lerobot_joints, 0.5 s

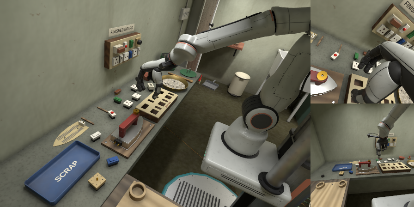R joints -7 -10 132 -40 32 41, 537 24 188, 0 0 -100, 96 -29 0, 63, tips 21 23 177, 33 107 178, 9 108 178, -14 57 94, -30 55 85. Torso joints 487. Camera 256 733 642, 26 -79 -56, -89 -41 17
{"j1.pos": -7.0, "j2.pos": -10.2, "j3.pos": 132.0, "j4.pos": -40.4, "j5.pos": 31.9, "j6.pos": 40.8, "grip.pos": 47, "thumb_x.pos": 21.5, "thumb_y.pos": 22.9, "thumb_z.pos": 176.6, "index_x.pos": 33.4, "index_y.pos": 107.2, "index_z.pos": 178.1, "middle_x.pos": 8.6, "middle_y.pos": 108.1, "middle_z.pos": 178.0, "ring_x.pos": -13.9, "ring_y.pos": 57.1, "ring_z.pos": 94.1, "little_x.pos": -30.2, "little_y.pos": 55.4, "little_z.pos": 84.7, "t1.pos": 486.8}

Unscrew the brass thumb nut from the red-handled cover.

{"j1.pos": -16.2, "j2.pos": -7.6, "j3.pos": 129.3, "j4.pos": -54.8, "j5.pos": 44.4, "j6.pos": 63.5, "grip.pos": 32, "thumb_x.pos": 22.0, "thumb_y.pos": 33.1, "thumb_z.pos": 175.6, "index_x.pos": 33.4, "index_y.pos": 101.3, "index_z.pos": 177.6, "middle_x.pos": 8.5, "middle_y.pos": 102.4, "middle_z.pos": 176.9, "ring_x.pos": -13.9, "ring_y.pos": 57.1, "ring_z.pos": 93.1, "little_x.pos": -29.9, "little_y.pos": 55.5, "little_z.pos": 84.5, "t1.pos": 486.8}
